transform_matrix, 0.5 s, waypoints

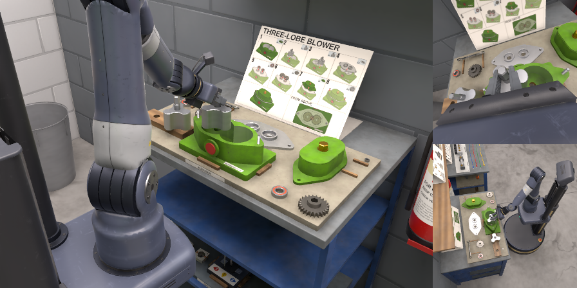R 480 166 183, 81 6 -58, 8 -100 1, 19. Base. Camera -256 -579 685, 59 61 -53, 72 -70 0
matrix: 0.578 0.078 0.812 0.480 0.052 -0.997 0.058 0.166 0.814 0.009 -0.581 0.183; gripper: 0.019
base: 0.000 0.000 0.000

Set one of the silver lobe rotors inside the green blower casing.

matrix: 0.572 0.086 0.816 0.481 0.047 -0.996 0.072 0.166 0.819 -0.003 -0.574 0.168; gripper: 0.000
